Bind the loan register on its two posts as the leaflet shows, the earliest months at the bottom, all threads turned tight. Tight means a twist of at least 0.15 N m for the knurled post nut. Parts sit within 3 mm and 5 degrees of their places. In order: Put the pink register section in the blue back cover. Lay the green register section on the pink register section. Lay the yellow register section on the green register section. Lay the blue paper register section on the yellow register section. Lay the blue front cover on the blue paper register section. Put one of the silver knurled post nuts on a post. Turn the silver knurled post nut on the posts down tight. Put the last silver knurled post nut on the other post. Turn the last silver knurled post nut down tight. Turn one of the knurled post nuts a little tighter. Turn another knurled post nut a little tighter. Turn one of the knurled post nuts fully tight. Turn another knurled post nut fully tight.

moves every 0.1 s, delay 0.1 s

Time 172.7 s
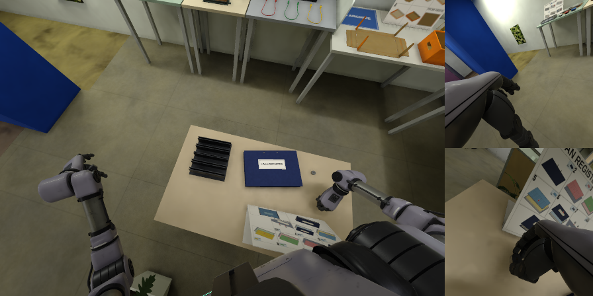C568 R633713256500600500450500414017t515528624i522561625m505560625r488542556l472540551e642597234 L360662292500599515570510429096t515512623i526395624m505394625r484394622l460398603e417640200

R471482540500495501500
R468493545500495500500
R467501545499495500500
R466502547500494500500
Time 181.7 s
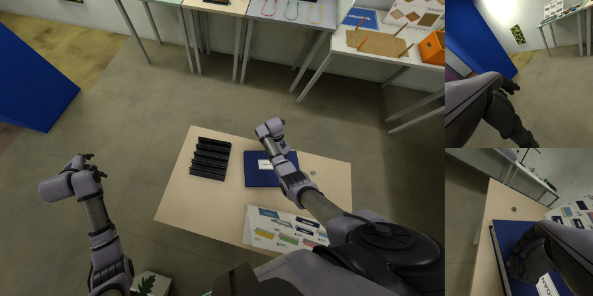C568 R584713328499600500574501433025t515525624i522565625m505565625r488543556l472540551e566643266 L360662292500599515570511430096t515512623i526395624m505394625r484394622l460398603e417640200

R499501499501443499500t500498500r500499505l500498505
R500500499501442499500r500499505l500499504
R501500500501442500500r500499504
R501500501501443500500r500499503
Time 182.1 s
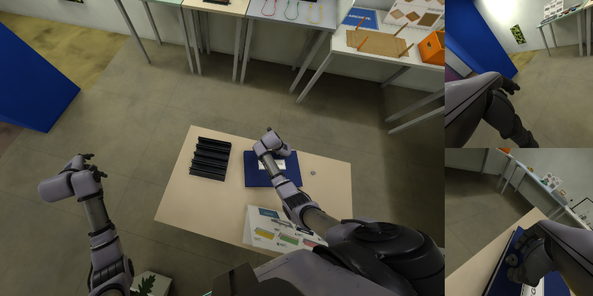C568 R583713328500600499599500517039t515520624i523573625m505573625r489541564l473537558e572650242 L360662292500599515570510430096t515512623i526395624m505394625r484394622l460398603e417640200

R501500500502443500500
R500500499501442501500
R500500500501443501500
R500500501501442501500
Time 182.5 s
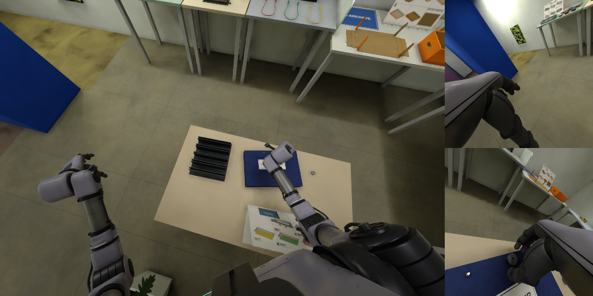C568 R583713327500600499555501583038t515520624i523573625m505573625r489540566l473537559e588647228 L360662292500599515570510429096t515512623i526395624m505394625r484394622l460398603e417640200

R500499501501444501500
R501499501501447501500
R501499501501450501500
R501499501501452501500
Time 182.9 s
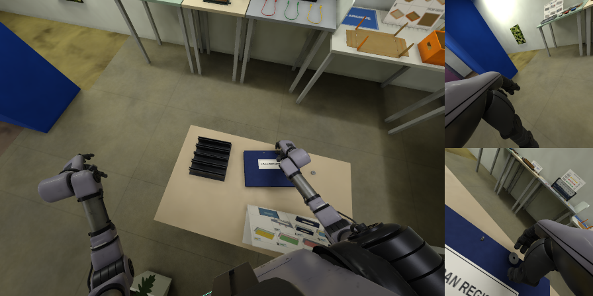C568 R583713328501600500489501599038t515520624i523573625m505573625r489540566l473537559e602642227 L360662292500599515570510429096t515512623i526395624m505394625r484394622l460398603e417640201

R501499501500453502500
R501499501499454501500
R500499501499453501500
R499499501499449501500
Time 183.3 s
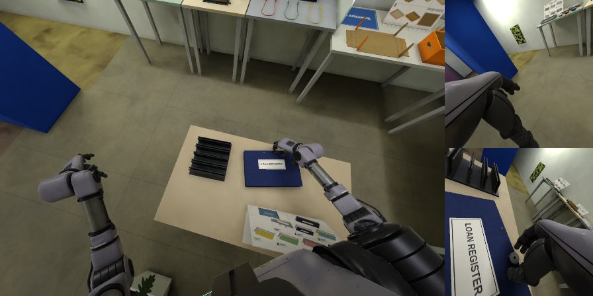C568 R584713327502600500424501565038t515520624i523573625m505573625r489540566l473537559e614633242 L360662292500599515570511430096t515512623i526395624m505394625r484394622l460398603e417640201

R499498502500445502500
R500498502500444501500
R499498501499442501500
R499499501498443500500
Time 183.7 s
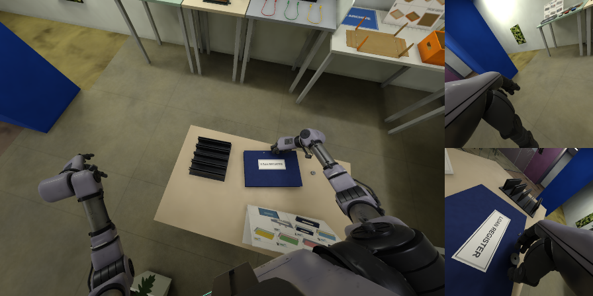C568 R584713328500600502400501492038t515520624i523573625m505573625r489540566l473537559e604633261 L360662292500599515570511430096t515512623i526395624m505394625r484394622l460398603e417640201

R499499501498443500500
R498499500499443499500
R498498500499443499500
R498499500499452498500
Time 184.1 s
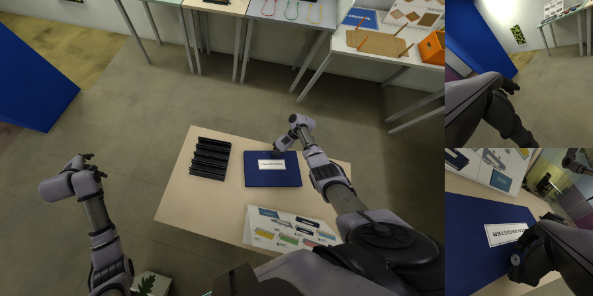C568 R584713328499600502430501429038t515520624i523573625m505573625r489540566l473537559e588633275 L360662292500599515570511430096t515512623i526395624m505394625r484394622l460398603e417640200

R499499500499462498500
R500499499499479499500
R500499500499492499500
hold
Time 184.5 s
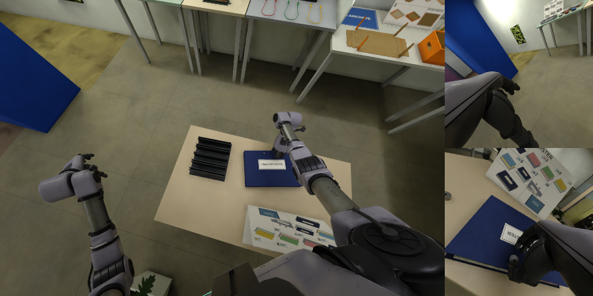C568 R583713328499600501476501403038t515520624i523573625m505573625r489540566l473537559e576633281 L360662292500599515570511430096t515512623i526395624m505394625r484394622l460398603e417640200

hold
R499506500500501500500t500501500i500499500m500498500
R499511500t500505500i500495500m500495500
R498511500500502500500m500495500
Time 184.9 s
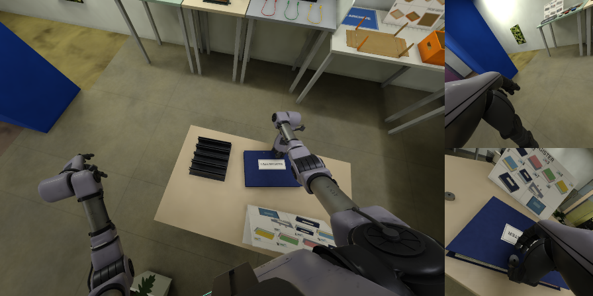C568 R584714328499600501478500403038t515520624i523573625m505573625r489540566l473537559e575632282 L360662292500599515570511430096t515512623i526395624m505394625r484394622l460398603e417640200

R498507500t500504500i500495500m500495500
R499504500t500504500i500495500m500495500
R500502500500501500500i500495500m500495500
R500501500500502500500t500504500i500495500m500495500
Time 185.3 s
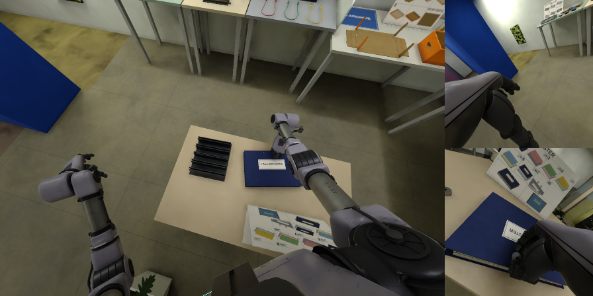C568 R583717328499600500476500403026t515526624i522567626m505566626r489540566l473537559e572630285 L360662292500599515570511430096t515512623i526395624m505394625r484394622l460398603e417640200

Rt500499500i499494500m500495500
R500501500501503500500i499493500m500495500
R500501500501505500500i499493500m500494500
R500502500500512500500i499492499m500499500
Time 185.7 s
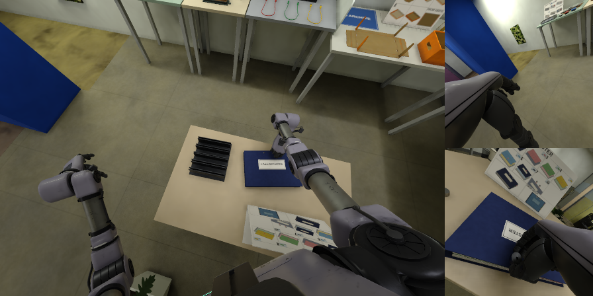C568 R583717328500600500472500404022t515525624i522563626m505560626r489540566l473537559e573630285 L360662292500599515570511430096t515512623i526395624m505394625r484394622l460398603e417640200

R500502501500521500500i499491499
R500502502501536500500t501502500i500496499m500498499
R500502501501549500500t501508499i499494498m500494498r500500499l500500499
R499502502501555501500t501514497i499491496m500490496r500500497l500500498
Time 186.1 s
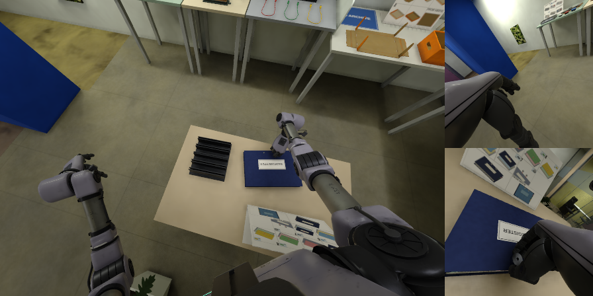C568 R583717328501600499445500416020t515525624i521559627m505561626r489540566l473537559e579631283 L360662292500599515570511430096t515512623i526395624m505394625r484394622l460398603e417640200

R500502503502557501500t502518495i499490496m500488495l500500497
R500501503502557501500t501517495r500500497
R501501502501557501500m500489496r500500497l500500498
R502501502501557501500l500500498
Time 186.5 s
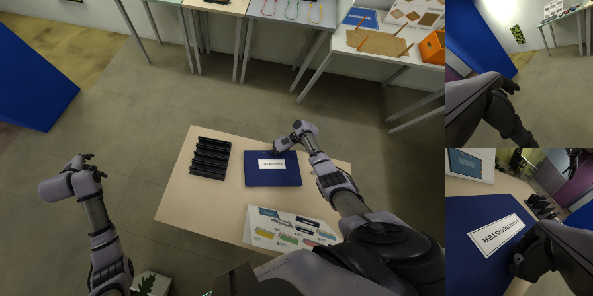C568 R583717327501600500402501480016t515527624i521558625m505560625r489540563l473537557e599635264 L360662292500599515570510429096t515512623i526395624m505394625r484394622l460398603e417640200

R502501502501556500500r500500497l500500498
R503501501501554500500r500501497l500500498
R503501500501550500500
R503501500501547500500r500501497l500501498
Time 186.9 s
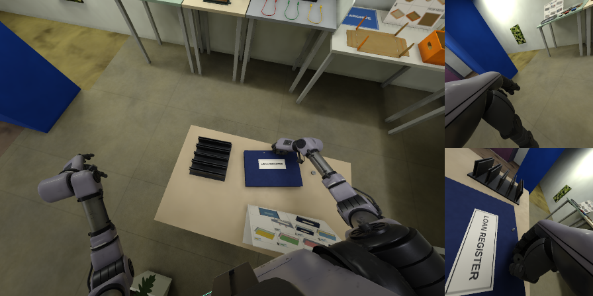C568 R582717328500600499417501556016t515528624i521558625m505560626r489540559l473537554e611635244 L360662292500599515570511429096t515512623i526395624m505394625r484394622l460398603e417640200

R502501499501546500500
R502501498501546500500
R502501498500547500500t501515496r500501499l500501499
R501502498500550500500
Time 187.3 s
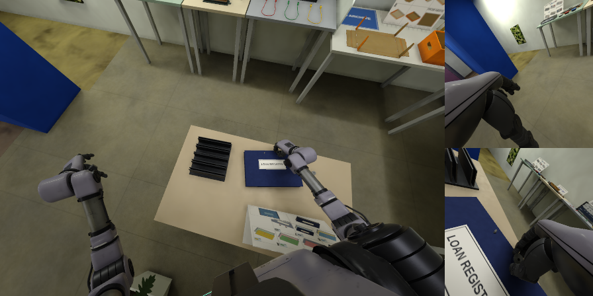C568 R583717328499600500477499597017t515528624i521558625m505560626r488541556l473538552e601642229 L360662292500599515570511430096t515512623i526395624m505394625r484394622l460398603e417640200

R501502498499555499500
R500502497499557499500r500501500l500501499
R500502497500557500500
R499502496500557500500
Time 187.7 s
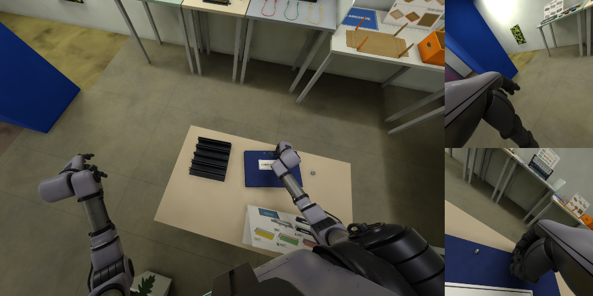C568 R583717329499600501550500587016t514528624i521558625m505561626r488543556l472539551e584649230 L360662292500599515570511430096t515512623i526395624m505394625r484394622l460398603e417640200

R499502496499558500500
R498502496498557500500
R498502497498558500500
R497502497499558501500
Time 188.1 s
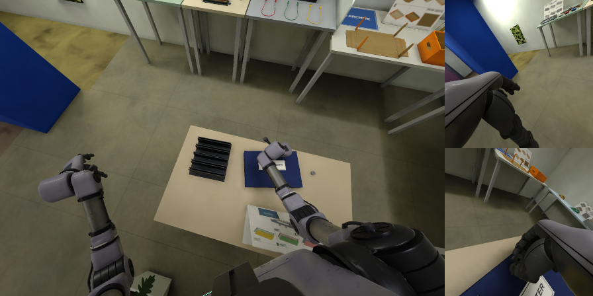C568 R584717329499600501594500533016t514528624i521558625m505561626r488543556l472540551e572650240 L360662292500599515570511430096t515512623i526395624m505394625r484394622l460398603e417640200

R496502497499558501500
R496502497499557501500
R495502498499556501500
R496501499499553501500t503516495i499492497
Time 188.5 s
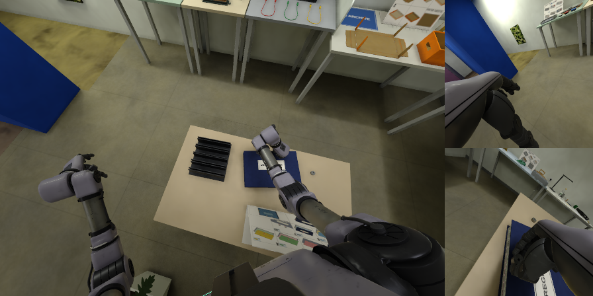C568 R584717328500600501589501455016t514528624i521557625m505560626r488543556l472540551e565645261 L360663292500599515570511430096t515512623i526395624m505394625r484394622l460398603e417640200

R495501500499544501500
R495501500500530501500
R495501501500514501500
hold
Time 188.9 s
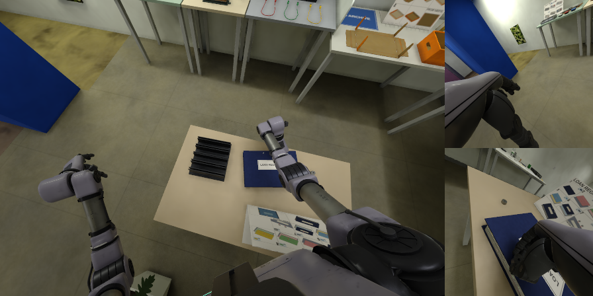C568 R584717328500600500547500412016t515528624i521558625m505560626r488543556l472540551e565638276 L360663292500599515570511430096t515512623i526395624m505394625r484394622l460398603e417640200

hold
R496501501501499501500t501514496m500490496
R496500501501497501500t501506499i500496499m500495499
R495497501500493501500t500499500i500500499m500499500
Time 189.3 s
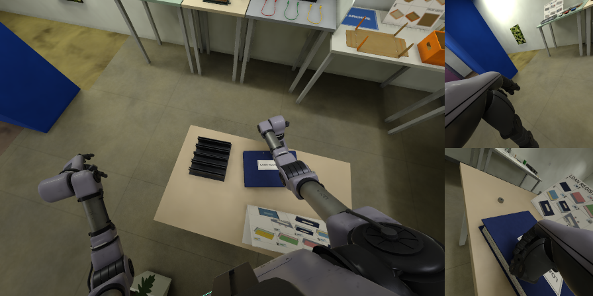C568 R583717328500600500545500410016t515528624i521558625m505560626r488543556l472540551e565637277 L360663292500599515570511430096t515512623i526395624m505394625r484394622l460398603e417640200

R495493501500489500500i500501500m500501500
R496490500501484500500
R498490500501479500500t499500500i500499500m500501499
R499494500500466500500t500498500i500500499m500502500
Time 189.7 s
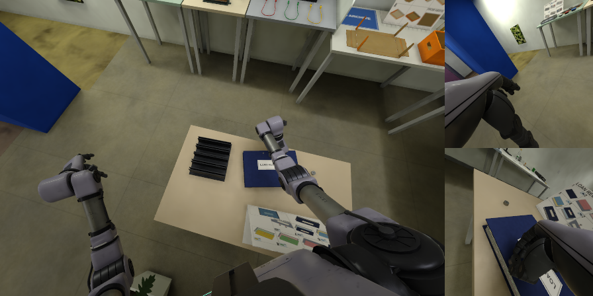C568 R582715328500600500558501418020t515526624i522561626m505562626r488543556l472540551e565640272 L360662292500599515570511430096t515512623i526395624m505394625r484394622l460398603e417640200

R500498500500452500500t500494500i501507500m500507500r500499503l500499502
R500500499500445500500t500492500i501513500m500510500r500499505l500499504
R500501499501444499500t500493500i501512500m500510499r500499505l500499504
R500500500501443499500r500499505l500499505
